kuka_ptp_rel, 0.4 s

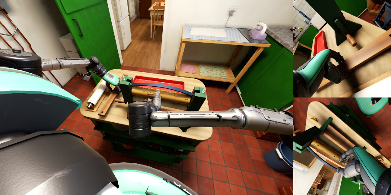R joints 83 -3 -100 114 31 -94 -78, 357 166 227, 95 30 -9, -9 -1 -100, 16, tips 15 32 125, 24 62 125, 6 63 125, -10 40 66, -21 39 60. L joints 69 74 -98 61 139 -64 -106, 408 503 31, 1 4 -100, -31 95 3, 34, tips 14 -22 124, 23 -71 125, 6 -71 126, -10 -43 56, -22 -42 51. Torso joints 356. Base. Head 32 47. Camera 81 43 561, 55 36 -75, 52 -85 -2

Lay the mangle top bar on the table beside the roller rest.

R: PTP_REL {A1 -0.02, A2 -0.14, A3 0.01, A4 -0.38, A5 0.08, A6 0.18, A7 -0.16}
R: GRIP(15.7)
L: PTP_REL {A1 -2.32, A2 -2.08, A3 0.36, A4 -3.08, A5 1.61, A6 0.37, A7 -2.18}
L: GRIP(18.9)
